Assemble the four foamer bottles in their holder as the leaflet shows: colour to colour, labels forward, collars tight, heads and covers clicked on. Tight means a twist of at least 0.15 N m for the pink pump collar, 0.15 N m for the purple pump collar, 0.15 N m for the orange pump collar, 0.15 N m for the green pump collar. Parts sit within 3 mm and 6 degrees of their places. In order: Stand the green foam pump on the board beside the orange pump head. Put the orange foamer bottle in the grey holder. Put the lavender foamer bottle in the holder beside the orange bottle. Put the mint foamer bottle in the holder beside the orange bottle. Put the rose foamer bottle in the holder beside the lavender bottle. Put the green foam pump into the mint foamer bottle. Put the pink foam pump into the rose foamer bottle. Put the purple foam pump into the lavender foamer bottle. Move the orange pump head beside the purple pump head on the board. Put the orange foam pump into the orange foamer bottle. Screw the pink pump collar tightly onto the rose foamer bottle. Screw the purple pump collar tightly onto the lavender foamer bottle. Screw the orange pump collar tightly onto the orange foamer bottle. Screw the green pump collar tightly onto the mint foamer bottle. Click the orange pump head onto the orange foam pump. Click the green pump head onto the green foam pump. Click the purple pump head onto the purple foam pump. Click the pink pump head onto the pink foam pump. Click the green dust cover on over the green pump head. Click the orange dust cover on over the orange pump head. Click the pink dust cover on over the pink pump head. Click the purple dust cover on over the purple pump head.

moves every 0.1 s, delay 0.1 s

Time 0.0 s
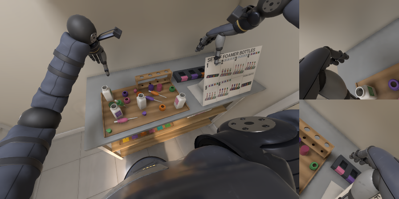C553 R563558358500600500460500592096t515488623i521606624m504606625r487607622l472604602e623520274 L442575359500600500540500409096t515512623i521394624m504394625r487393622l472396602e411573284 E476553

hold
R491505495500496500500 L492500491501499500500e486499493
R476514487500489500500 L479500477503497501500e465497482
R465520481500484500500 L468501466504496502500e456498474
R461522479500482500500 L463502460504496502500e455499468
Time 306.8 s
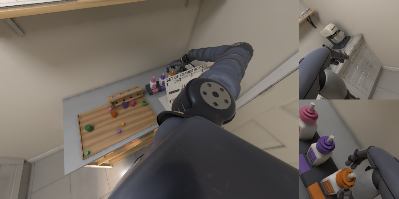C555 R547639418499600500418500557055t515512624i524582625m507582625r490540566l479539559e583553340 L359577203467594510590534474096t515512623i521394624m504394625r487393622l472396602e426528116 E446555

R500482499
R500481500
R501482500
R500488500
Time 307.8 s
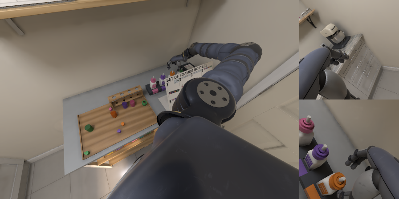C555 R547630418500600500418500557055t515512624i524582625m507582625r490540566l479539559e587552336 L359577203467594510590534474096t515512623i521394624m504394625r487393622l472396602e426528116 E446555

R500499500e502503498 L500506500e500506500
Re503507497 L500510500e500511500
Re504512496 L500513500e501514500
Re504514495 L500515500e500516500
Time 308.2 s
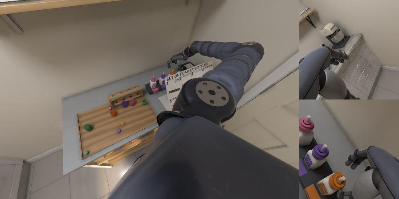C555 R547626418499600500418500557055t515512624i524582625m507582625r490540566l479539559e588551335 L359577203467594510590534474096t515512623i521394624m504394625r487393622l472396602e426528116 E446555

Re504516495 L500517500e500519500
Re504516496 L500518500e500519500
Re504516496 L500518499e500518500
Re503515497 L500516499e500516500
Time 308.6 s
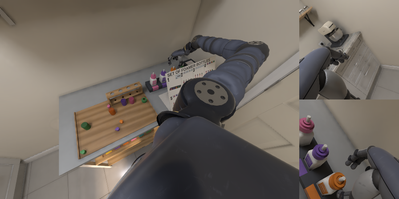C555 R547618418500600500418500557055t515512624i524582625m507582625r490540566l479539559e589550334 L359577203467594510590534474096t515512623i521394624m504394625r487393622l472396602e426529116 E446555

R500500500e502513498 L500515500e500515500
R500501500e502510498 L500512500e500512500
R500501500e501507499 L500508500e500508500
hold
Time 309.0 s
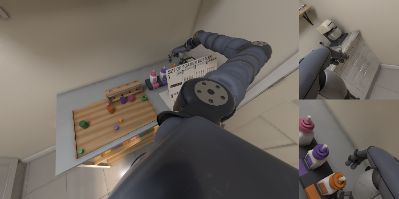C555 R547613418499600500418500557055t515512624i524582625m507582625r490540566l479539559e590549333 L359577203467594510590534474096t515512623i521394624m504394625r487393622l472396602e426529116 E446555

hold
R500500500
hold
hold
R499506500
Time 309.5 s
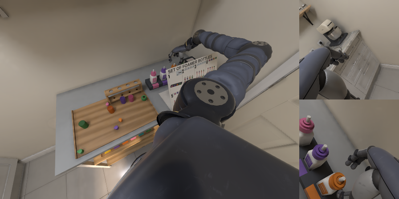C555 R547613418500600500418500557055t515512624i524582625m507582625r490540566l479539559e590549333 L359577203467594510590534474096t515512623i521394624m504394625r487393622l472396602e426529116 E446555

R499513500500500499500
R499517500
R500519500
R500517500
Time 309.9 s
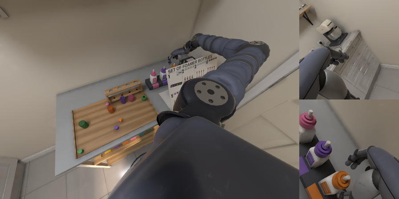C555 R547620418500600500418501557055t515512624i524582625m507582625r490540566l479539559e589550334 L359577203467594510590534474096t515512623i521394624m504394625r487393622l472396602e426529116 E446555

R500513500
R500507500
hold
hold
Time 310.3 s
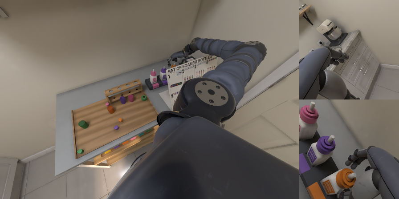C555 R547624418500600500418500557055t515512624i524582625m507582625r490540566l479539559e588550335 L359577203467594510590534474096t515512623i521394624m504394625r487393622l472396602e426529116 E446555

R500500499t500505500i500496500m499496500
Rt500513500i500488500m499488500
Ri500488500
Rt500502500i499499500m500499500
Rt501511498i499496499m500497499r500501498l500500499
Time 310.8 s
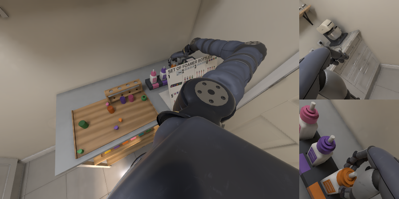C555 R547624418500600500418500557038t515520624i524573626m506573625r490540566l479539559e588550335 L359577203467594510590534474096t515512623i521394624m504394625r487393622l472396602e426529116 E446555

Rt502524494i498490498m500491497r500500497l500500497
R500500500500502500500t503531490i498484496m500486495
R500501500500512500500t503528491m500486495r500500497
R500501500500524500500t503530490i498482496m500484495r500500497l501501498
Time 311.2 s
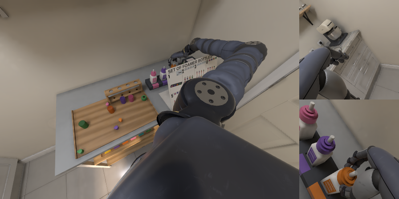C555 R547624418500600500422500563034t515524624i523573625m506573624r490540563l479539556e589550334 L359577203467594510590534474096t515512623i521394624m504394625r487393622l472396602e426529116 E446555

R500500500500529500500l501501498
R500500500501528500500r500500497l501501498
R500501500501526500500t503529491i498484496m500486496l500500498
R499501500500525500500t503527491i499486496m499488496r500501497l500500498
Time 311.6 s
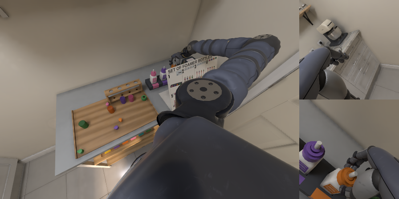C555 R547624418501600500451500587034t514523624i524572625m506572625r490540560l479541554e590544332 L359577203467594510590534474096t515512623i521394624m504394625r487393622l472396602e426529116 E446555

R499501500499525500500t503525493i499487497m499489497l500500498
R499501500499526501500t503523493i499488497r500501498l500501498e500506501
R500501500500532500500t503522494m500490497r500501498e502517500
R500501501501538500500t503521494i498489497r500501499
